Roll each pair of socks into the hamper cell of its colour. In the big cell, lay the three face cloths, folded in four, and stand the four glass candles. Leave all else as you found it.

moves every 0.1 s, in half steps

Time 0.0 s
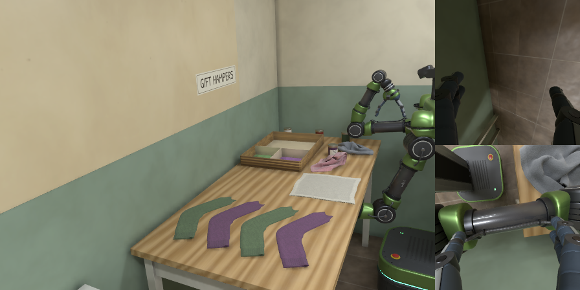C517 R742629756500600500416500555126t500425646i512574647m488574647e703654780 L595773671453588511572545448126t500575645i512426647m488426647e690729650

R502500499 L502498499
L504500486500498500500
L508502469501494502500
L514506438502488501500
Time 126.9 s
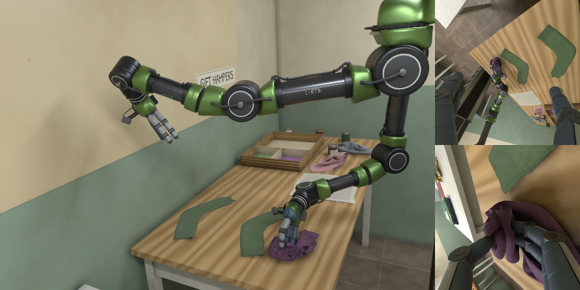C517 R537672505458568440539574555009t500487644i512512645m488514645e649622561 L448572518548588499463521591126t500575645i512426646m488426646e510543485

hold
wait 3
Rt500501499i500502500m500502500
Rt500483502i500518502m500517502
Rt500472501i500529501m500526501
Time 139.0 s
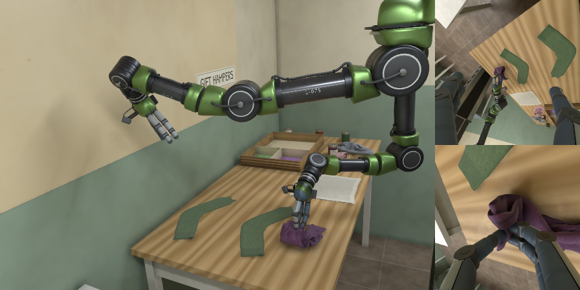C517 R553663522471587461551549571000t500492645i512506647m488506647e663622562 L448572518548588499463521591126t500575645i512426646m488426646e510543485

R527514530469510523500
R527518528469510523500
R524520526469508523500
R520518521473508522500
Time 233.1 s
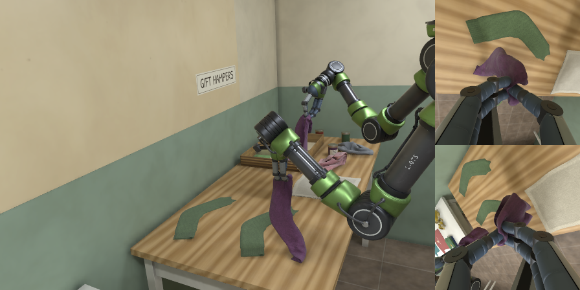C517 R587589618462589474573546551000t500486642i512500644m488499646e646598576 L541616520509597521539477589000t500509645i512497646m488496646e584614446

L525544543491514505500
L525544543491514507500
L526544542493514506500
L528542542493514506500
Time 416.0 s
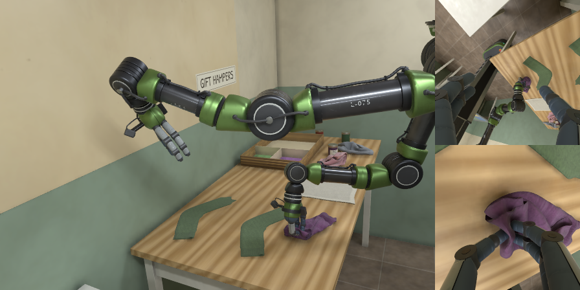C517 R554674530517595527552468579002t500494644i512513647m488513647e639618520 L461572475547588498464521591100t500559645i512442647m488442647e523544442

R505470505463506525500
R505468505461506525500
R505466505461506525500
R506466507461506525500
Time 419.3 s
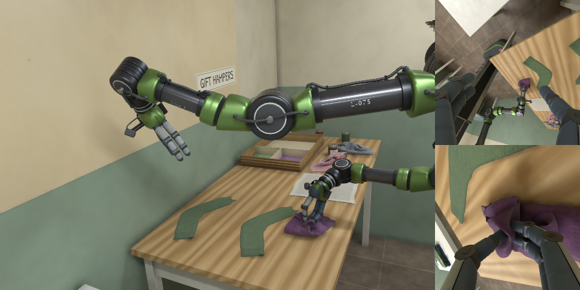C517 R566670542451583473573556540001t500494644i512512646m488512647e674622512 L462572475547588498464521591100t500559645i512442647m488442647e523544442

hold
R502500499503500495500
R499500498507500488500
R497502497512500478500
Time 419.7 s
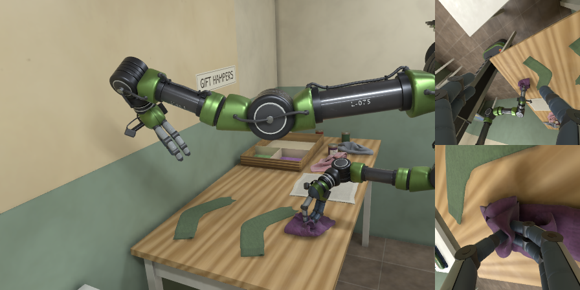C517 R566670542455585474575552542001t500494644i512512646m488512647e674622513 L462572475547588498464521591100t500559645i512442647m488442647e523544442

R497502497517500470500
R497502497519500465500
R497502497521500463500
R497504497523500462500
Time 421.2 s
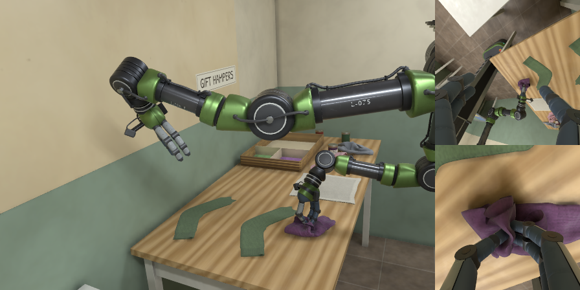C517 R565672541491599495587510549001t500494644i512512647m488512647e665622519 L462572475547588498464521591100t500559645i512442647m488442647e523544442

Rt500482501i500511500m500511499
Rt500477501i500516500m500516499
Rt500476501i500516500m500518500
Ri500509500m500510500
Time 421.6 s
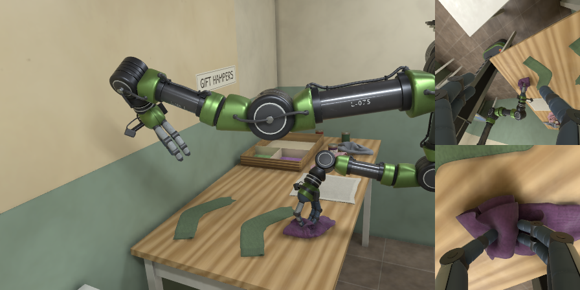C517 R565672541491599495587510549035t500473645i512526646m488525646e665622518 L462572475547588498464521591100t500559645i512442647m488442647e523544442

Rt500496500i500503500m500503500
hold
Rt500503500
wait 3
R502498501501500498500
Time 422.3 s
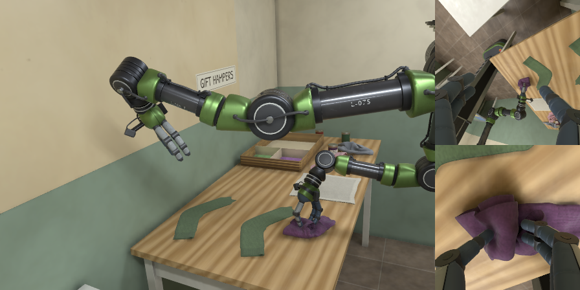C517 R565672541491599495587510549041t500470645i512529646m488529646e665622518 L462572475547588498464521591100t500559645i512442647m488442647e523544442

R502498501504500491500
R505498503508500485500
R505498503511500480500
R507498502511500480500
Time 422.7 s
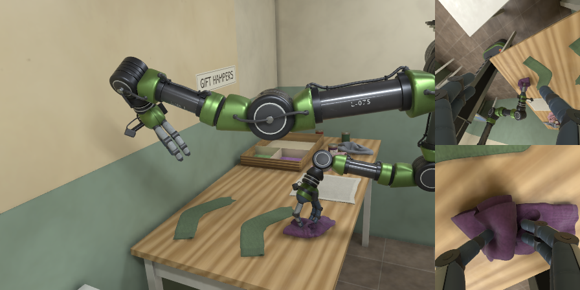C517 R566672542499600499587501549041t500470645i512529646m488529646e663622519 L462572475547588498464521591100t500559645i512442647m488442647e523544442

R507498502511500480500
R507498502510500483500
R507498502508500485500
R507498504507500490500
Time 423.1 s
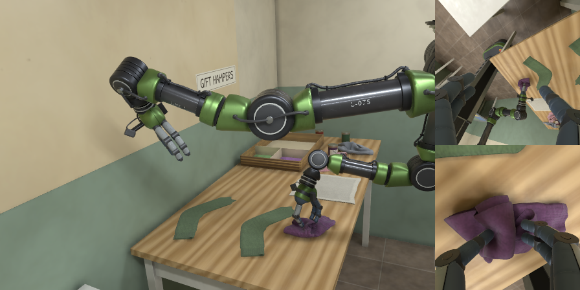C517 R567672542508600504587491549041t500470645i512529646m488529646e659622520 L461572475547588498464521591100t500559645i512442647m488442647e523544442

R507500504506500490500
R509500504506500492500
R509500504504500493500
R507498504506500490500
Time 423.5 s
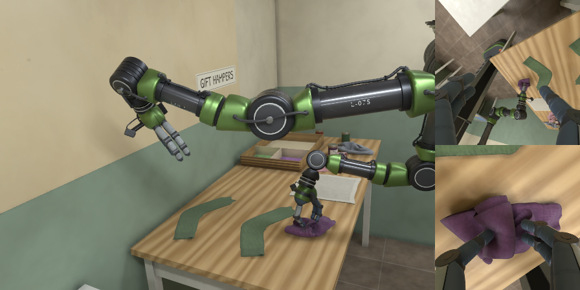C517 R568672543513599507586485548041t500470645i512529646m488529646e658622521 L461572475547588498464521591100t500559645i512442647m488442647e523544442

R504496501508500485500t500500501
R502494501511500480500
R500492500512500478500
R502492499514500477500
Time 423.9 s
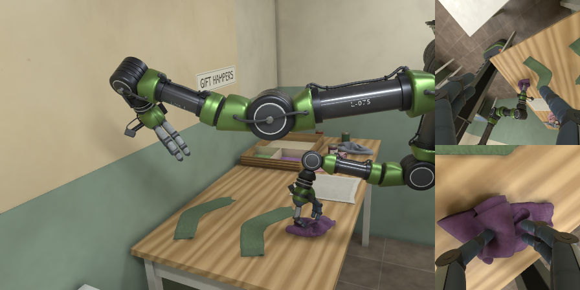C517 R568671543523596513584473547042t500470646i512529646m488529646e654621521 L461572475547588498464521591100t500559645i512442647m488442647e523544442

R500492500514500477500
R502494499511500480500
hold
Rt500501500
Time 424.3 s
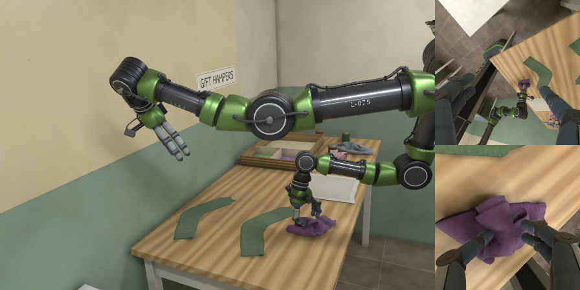C517 R568670543533593518581463545042t500470646i512529646m488529646e649620522 L461572475547588498464521591100t500559645i512442647m488442647e523544442

R502498499
hold
hold
R504492501t500491499i500508500m500508500
R507482502t500488499i500509500m500509500
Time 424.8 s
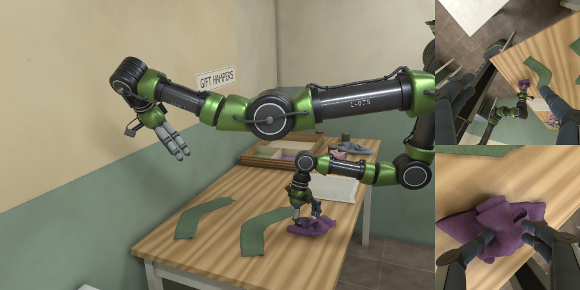C517 R568670543533593518581462545044t500469646i512530646m488530646e648620522 L461572475547588498464521591100t500559645i512442647m488442647e523544442

R512468505t500488499
R514460506499500502500t500496500
R512456507494500510500
R507458504490500517500t500502500
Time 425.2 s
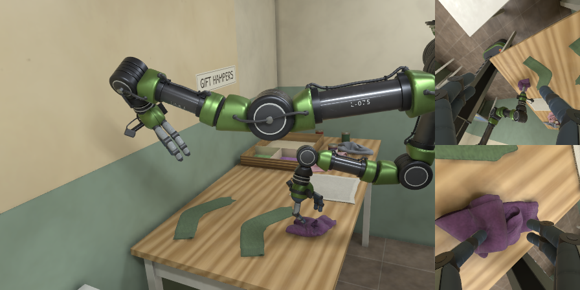C517 R570665544531593518581464546061t500459645i512537646m488537646e650620522 L461572475547588498464521591100t500559645i512442647m488442647e523544442

R502462499484500525500
R495466495483500530500t500501500
R485470490483496528500
R474476482486492523500
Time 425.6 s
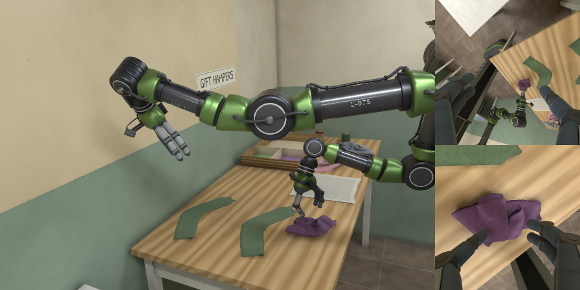C517 R568659543518598510585480548060t500461645i512537646m488537646e654621522 L462572475547588498464521591100t500559645i512442647m488442647e523544442

R464480477488488518500
R462482475492486515500
R467484478493488512500
R474488482494490510500
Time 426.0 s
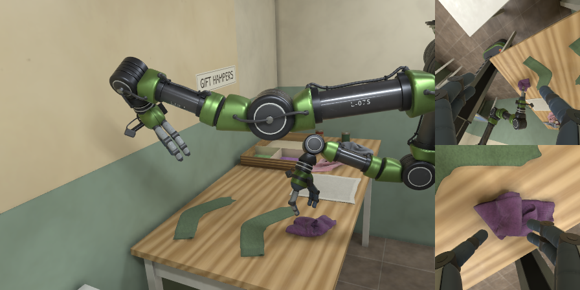C517 R562656540508600505583490555059t500461645i512537646m488537646e653621522 L461572475547588498464521591100t500559645i512442647m488442647e523544442

hold
R494496493
hold
hold
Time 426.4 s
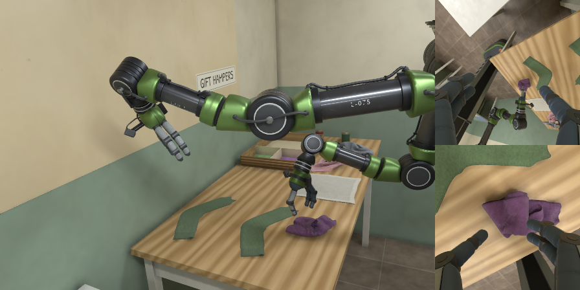C517 R560655538506600504582493557059t500461645i512537646m488537646e652621522 L462572475547588498464521591100t500559645i512442647m488442647e523544442

hold
R499506498501496498500
R499516496503492495500
R497528490506488492500
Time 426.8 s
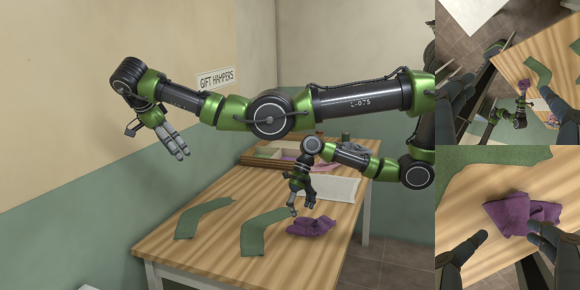C517 R560657538507600505580491559059t500461645i512537646m488537646e651621522 L462572475547588498464521591100t500559645i512442647m488442647e523544442

R497538488508484492500
R496544485510482491500
R494546485509482489500
R494548485511480489500
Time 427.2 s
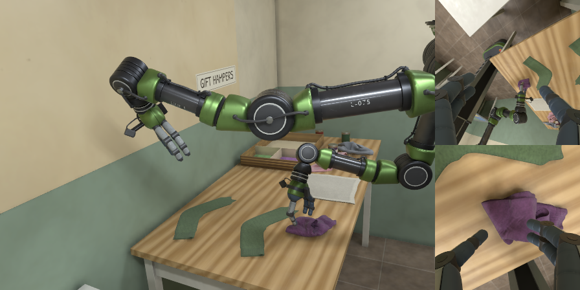C517 R559664536512599511573484566059t500461645i512537646m488537646e649620522 L461572475547588498464521591100t500559645i512442647m488442647e523544442

R494548487509482489500
R497548488506486492500
R500548492503492497500
R501542496
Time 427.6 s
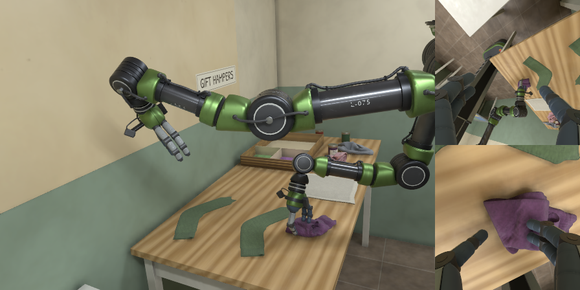C517 R558672534515598516568478570059t500461645i512537646m488537646e646620522 L461572475547588498464521591100t500559645i512442647m488442647e523544442

R502534499
hold
R502510501
hold
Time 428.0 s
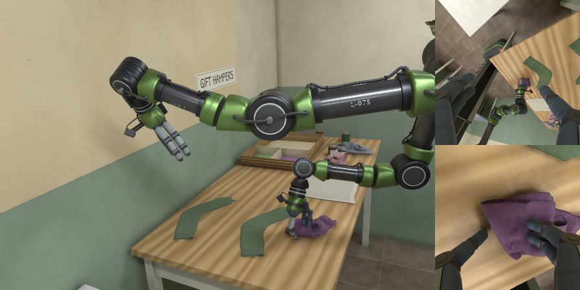C517 R558675534515598516567478571060t500461645i512537646m488538646e647620521 L462572475547588498464521591100t500559645i512442647m488442647e523544442

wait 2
Ri500501500m500501500
hold
Rm500501501
R502500501500500500500t500504500i500496500m500496500
R505500503502500499500t500505500i500495500m500495500
R505500505503500497500t500505500m500495500
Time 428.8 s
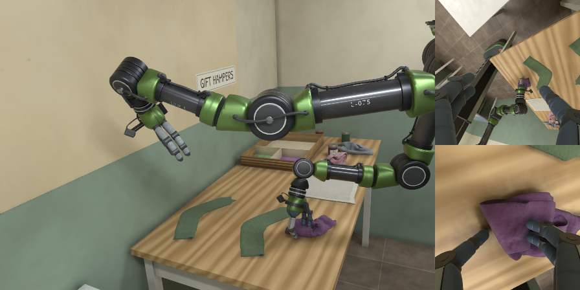C517 R558675534515597516567478570055t500464645i512536646m488536646e647620521 L461572475547588498464521591100t500559645i512442647m488442647e523544442

R507500504505500496500t500505500i500495500m500495500
R508500506505500495500t500505500i500495500m500495500
R508500506505500495500t500505500i500495500m500495500
R508498506507500494500t500505500i500495500m500495500
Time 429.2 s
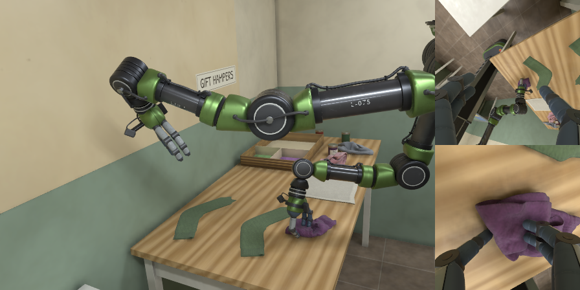C517 R559675535518597519567474570045t500469645i512531646m488531646e646620521 L461572475547588498464521591100t500559645i512442647m488442647e523544442

R508500506509500493500t500505500i500495500m500495500
R508500506509500493500t500505500i500495500m500495500
R506500507508500492500t500504500i500495500m500495500
R506500507510500491500t500504500i500495500m500495500
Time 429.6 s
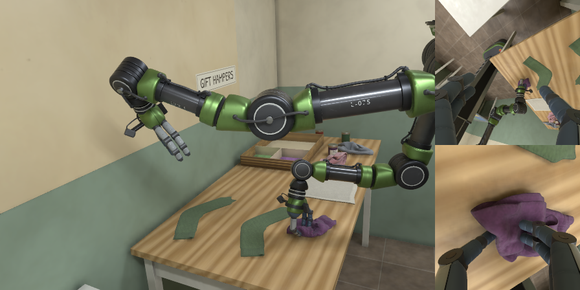C517 R560675536522595523566468568034t500475645i512525646m488526646e645619521 L461572475547588498464521591100t500559645i512442647m488442647e523544442

R508500506511500489500t500504500i500495500m500495500
R508500506515500487500t500504500i500495500m500495500
R508500506517500485500t500505500i500495500m500495500
R507500504518500484500t500505500i500495500m500495500
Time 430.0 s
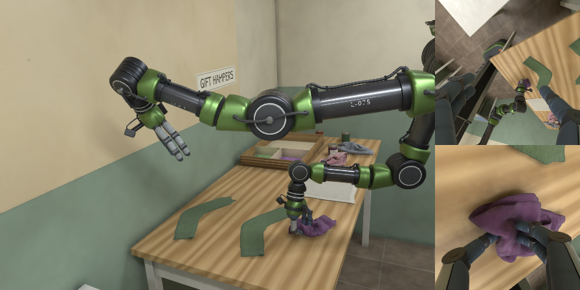C517 R561675537528591530563459566024t500479645i512520647m488521647e642619521 L461572475547588498464521591100t500559645i512442647m488442647e523544442

R505500505513500488500t500505500i500495500m500495500
R505500503t500505500i500495500m500495500
Rt500505500i500495500m500495500
Rt500505500i500495500m500494500
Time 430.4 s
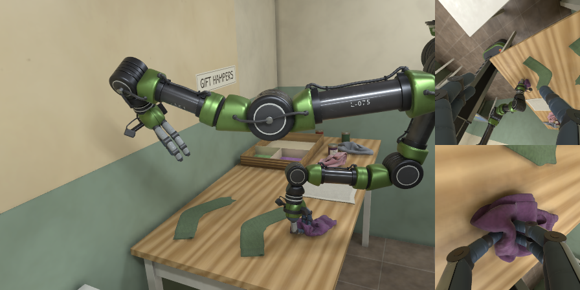C517 R561675538533588535561452563015t500484646i512515647m488517647e640618520 L461572475547588498464521591100t500559645i512442647m488442647e523544442

Rt500505500i500494500m500494500
Rt500506500i500494500m500494500
Rt500506499i500493499m500493499
Rt500507499i500492499m500492499
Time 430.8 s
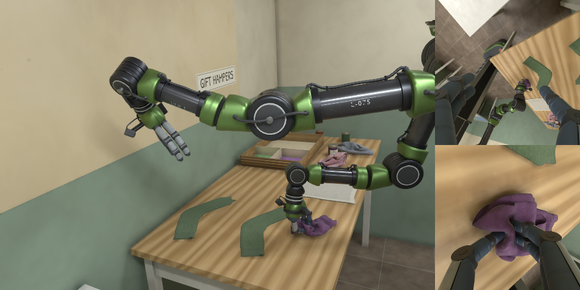C517 R561675538533587535561452563008t500488646i512512648m488513648e640618520 L461572475547588498464521591100t500559645i512442647m488442647e523544442

Rt500502499i500492499m500491499
Rt500504498i500496498m500495498
Rt500513494i500489495m500488495
Rt500522490i500483492m500483492
Rt500525487i500480490m500480490
Ri500481491m500480491
Rt500523488
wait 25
R502498501495500505500
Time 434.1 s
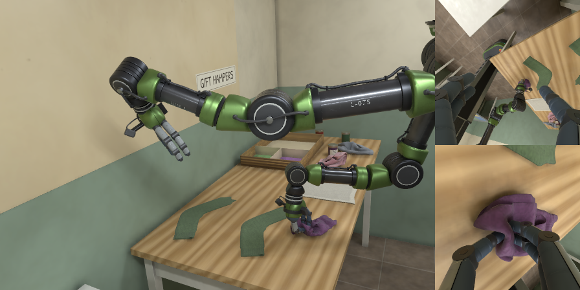C517 R561675538533587535561451563004t500489646i512509647m488511647e640618520 L461572475547588498464521591100t500559645i512442647m488442647e523544442

R505492503489502511500
R507484504479504520500
R510478507472504527500m500481491
R511474509467504532500
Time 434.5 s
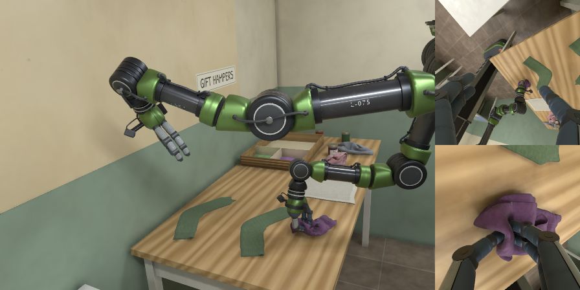C517 R562674538526593527565463566003t500489646i512509647m488511647e644619521 L461572475547588498464521591100t500559645i512442647m488442647e523544442

R511472509466506534500
R510470507466506534500
R510470507466506534500
R513472509466506534500
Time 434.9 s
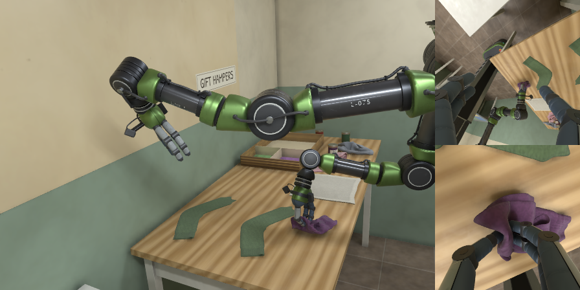C517 R563669539508599508572488569003t500489646i512509647m488510647e653621522 L462572475547588498464521591100t500559645i512442647m488442647e523544442

R516476512467508536500
R519478515469510536500
R521480517469512536500
R523482514469512536500
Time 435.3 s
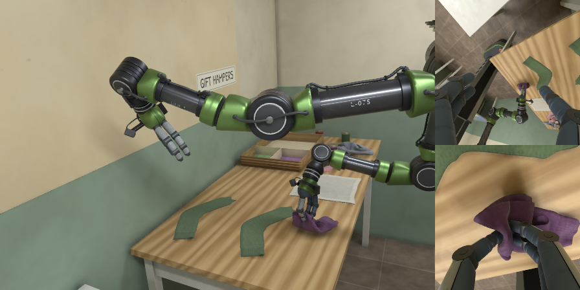C517 R565666540489599491575515565003t500489646i512509647m488510647e662622520 L462572475547588498464521591100t500559645i512442647m488442647e523544442

R523482514469512538500
R526484518471512537500
R528488519471514537500
R533492522473516537500
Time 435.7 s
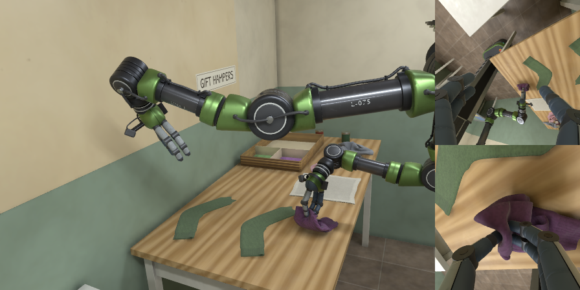C517 R568663542468592476573540555003t500489646i512508647m488510647e670622516 L462572475547588498464521591100t500559645i512442647m488442647e523544442

R536496525475518538500
R539498527475520538500
R541500526477520536500
R538506525483520528500
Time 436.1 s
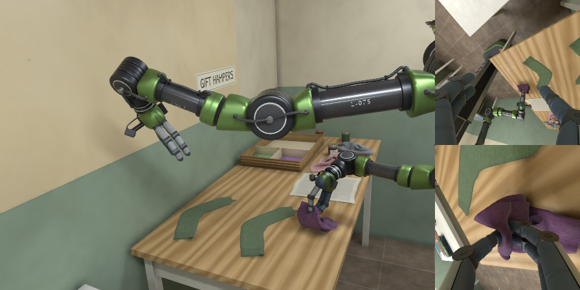C517 R573663546447579468567561541002t500489646i512508647m488509647e675622510 L462572475547588498464521591100t500559645i512442647m488442647e523544442

R538512523490518517500
R536516523494518510500
R535520521497516505500
R527524515502514493500
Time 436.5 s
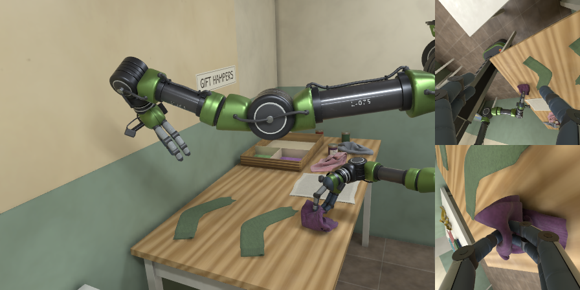C517 R578665550438573470566569531002t500489646i512508647m488509646e677621505 L462572475547588498464521591100t500559645i512442647m488442647e523544442

R517524510507512481500
R507522504512508476500
R502518499512506476500
R502512499508502483500
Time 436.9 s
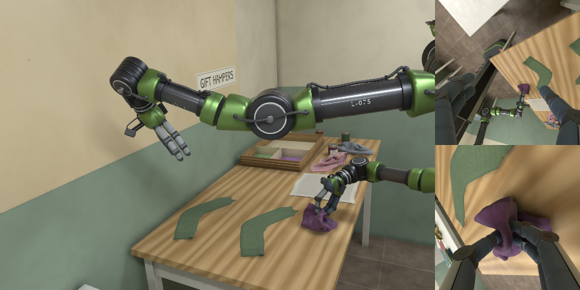C517 R580669551445580477574560531002t500489646i512508647m488509646e679620504 L462572475547588498464521591100t500559645i512442647m488442647e523544442

hold
hold
hold
hold
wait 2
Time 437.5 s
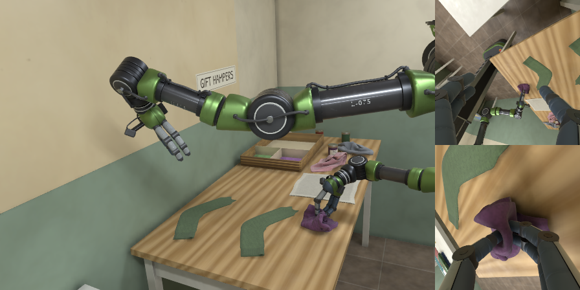C517 R580670551448583478577556531002t500489646i512508647m488509647e679620504 L462572475547588498464521591100t500559645i512442647m488442647e523544442

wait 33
R500500500502500493500
R499500498506500486500
R498500499510500476500
R498502499514500469500
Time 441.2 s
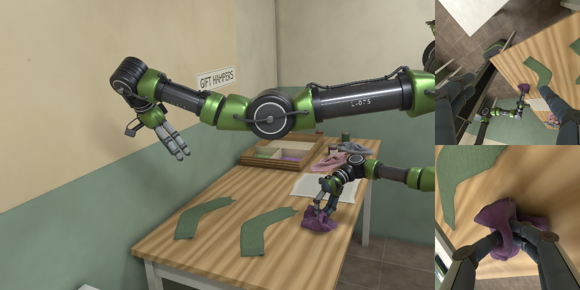C517 R580670551454586480580550533002t500490646i512508647m488510647e679621505 L462572475547588498464521591100t500559645i512442647m488442647e523544442

R498502499517500464500
R495502497518500462500
R495502497518502460500
R495504497516502460500
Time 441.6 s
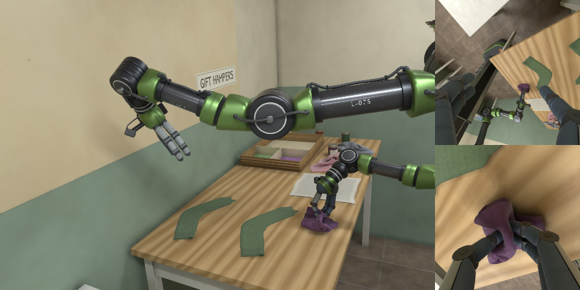C517 R580671551473595489588530537002t500490645i512509647m488510647e678621509 L462572475547588498464521591100t500559645i512442647m488442647e523544442

R498504499513502465500
R498502501511500474500
R500500500508500483500
hold
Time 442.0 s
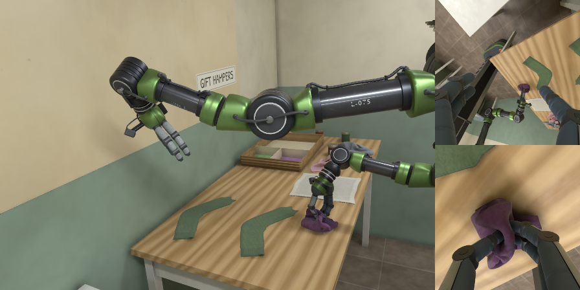C517 R579671551489599495592512538002t500490645i512509647m488510647e675622513 L461572475547588498464521591100t500559645i512442647m488442647e523544442

hold
hold
hold
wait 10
Rt500514493i500489495m500489495
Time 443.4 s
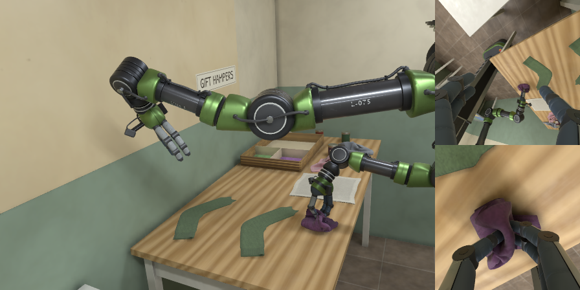C517 R579671551490599496592511538002t500490645i512509647m488510647e674622513 L462572475547588498464521591100t500559645i512442647m488442647e523544442

Rt500496498i500506498m500505498
Rt500481500i500518499m500517499
Rt500478501i500520500m500519500
Rt500479501i500517500m500517500
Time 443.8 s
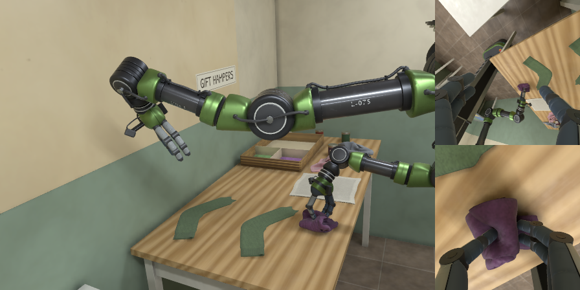C517 R579671551490599496592511538036t500473645i512525647m488526646e674622513 L462572475547588498464521591100t500559645i512442647m488442647e523544442

Rt500489500i500508500m500507500
Rt500498500i500502500m500502500
Rt500503500
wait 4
R504500501502500493500
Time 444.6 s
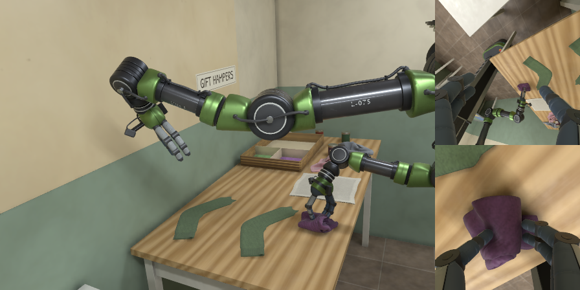C517 R579671551490599496592511538044t500469645i512530646m488530646e674622513 L462572475547588498464521591100t500559645i512442647m488442647e523544442

R504500501505500488500
R507498502507500481500
R507498502509500479500
R507498502509500479500
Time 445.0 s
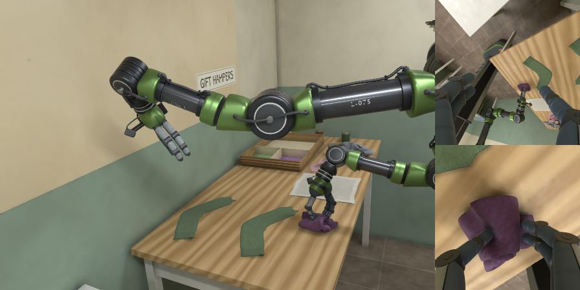C517 R580671551500600500593500538044t500469645i512530646m488530646e672622515 L462572475547588498464521591100t500559645i512442647m488442647e523544442

R507498502509500481500
R509498502508500483500
R509498504506500486500
R509500504505500488500
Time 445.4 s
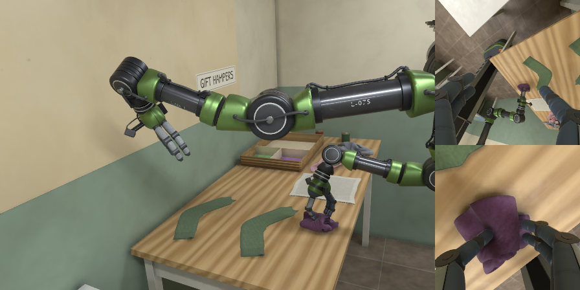C517 R582671552509600504592490538044t500469645i512530646m488530646e670622516 L462572475547588498464521591100t500559645i512442647m488442647e523544442

R509500504504500491500
R509500504504500493500
R509498502504500493500
R507498502505500488500
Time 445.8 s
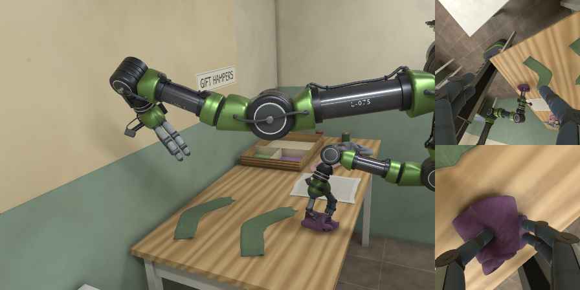C517 R583671552514599506592485537044t500469645i512530646m488530646e669622517 L462572475547588498464521591100t500559645i512442647m488442647e523544442

R504496501507500481500
R502494499509500479500
R500492500510500476500
R500492500510500476500
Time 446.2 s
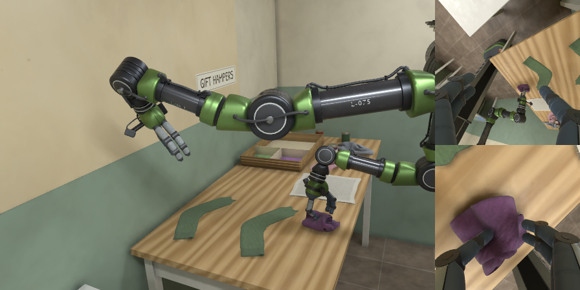C517 R583670552525596510589473536044t500469645i512530646m488530646e665622519 L462572475547588498464521591100t500559645i512442647m488442647e523544442

R500494500510500476500
hold
R502496499504500491500
hold
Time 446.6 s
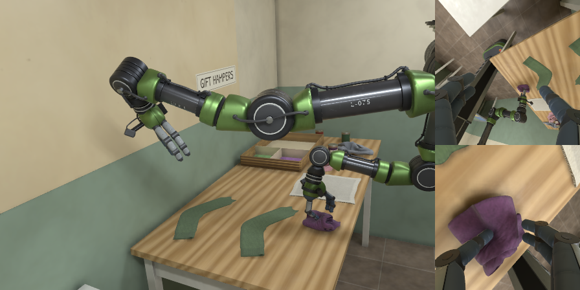C517 R583670552533593514586464535044t500469645i512530646m488530646e660622520 L461572475547588498464521591100t500559645i512442647m488442647e523544442

hold
Rt500501501
hold
Rt500497500i500504500m500503500
R504492501t500486500i500512500m500512500
R507484502t500475499i500520500m500520500
